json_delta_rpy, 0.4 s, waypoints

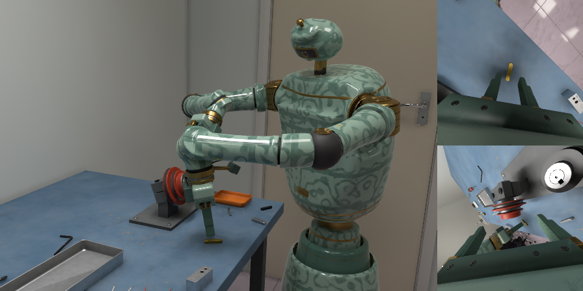R 558 1 161, 60 49 -63, -64 -18 -75, 110. L 611 205 44, -15 8 -98, 40 92 2, 36. Camera 1066 1093 496, -46 -86 -24, -88 47 2

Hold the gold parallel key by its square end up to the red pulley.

{"right": {"position": {"x": 0.4, "y": 0.7, "z": -0.7}}, "left": {"position": {"x": 2.3, "y": -4.7, "z": -30.5}, "rotation": {"roll": 0.2, "pitch": 0.1, "yaw": -0.3}, "grip": 0.28}}
